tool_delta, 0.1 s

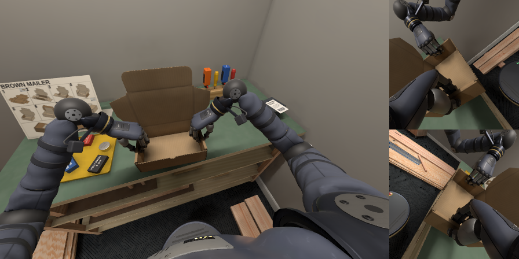R 27 422 320, 0 100 -2, -98 0 -21, 5, tips 15 37 124, 21 56 125, 4 57 125, -12 57 122, -28 56 110. L -212 421 268, 0 100 -1, -97 -1 -24, 5, tips 15 -36 125, 21 -56 126, 4 -57 125, -12 -57 122, -27 -56 110. Base. Head -13 49. Camera 1475, 0 75 66, 100 0 0

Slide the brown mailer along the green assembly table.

R501501499500500500495t501514495i499491497m500497498r500498499l501498499 L501502500500500499495t502481493i499511496m499504498r500503499l501503499 B506500465 E500500
